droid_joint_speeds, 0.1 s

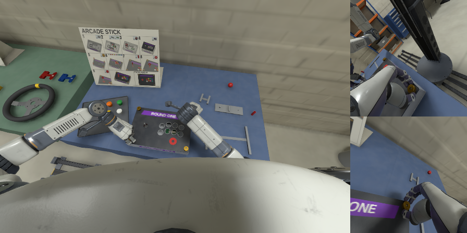R joints 9 11 -40 106 -21 -93 69, 467 -107 76, 0 0 -100, 85 -53 0, 21, tips 15 30 124, 25 65 126, 6 66 126, -10 41 57, -22 40 52. L joints 27 57 -56 103 93 -75 -95, 340 235 77, 0 -1 -100, 58 82 -1, 20, tips 17 -31 124, 24 -66 125, 7 -66 126, -10 -40 58, -22 -40 52. Torso joints 776. Base. Head -3 62. Camera 116 -4 728, 47 -2 -88, -5 -100 0

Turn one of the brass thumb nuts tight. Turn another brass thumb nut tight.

[0.04, 0.71, -0.10, 0.30, 1.02, 0.97, -1.12, 0.72, 0.000, 0.000, 0.000, 0.000, 0.000, 0.000, 0.000, 0.000, 0.000, 0.000, 0.000, 0.000, 0.000, 0.000, 0.000, -0.54, 0.40, 0.28, 0.38, -0.12, 1.19, 1.31, 0.77, 0.003, 0.009, 0.003, 0.000, 0.000, 0.000, 0.000, 0.000, 0.000, 0.000, 0.000, 0.000, 0.000, 0.000, 0.000, 0.000, 0.000, 0.000, 0.00, 0.00, 0.00]
